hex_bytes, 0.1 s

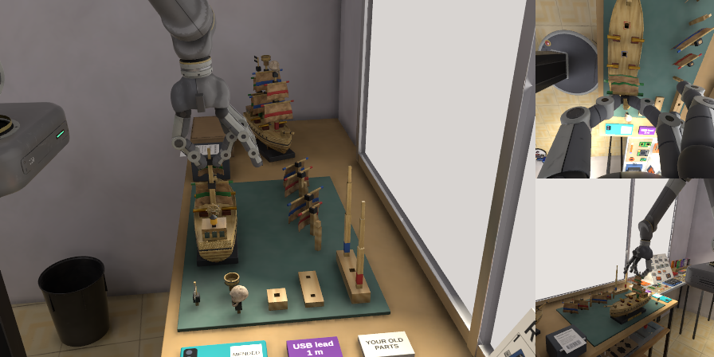R -133 420 980, 5 100 3, 99 -5 12, 8, tips 0 -17 176, 30 94 176, 0 14 178, -30 95 176. Base. Camera 668, -1 43 90, 100 3 0

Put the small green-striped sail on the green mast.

800800800800800800FFF8007E880980080080080081E812800800800800800800
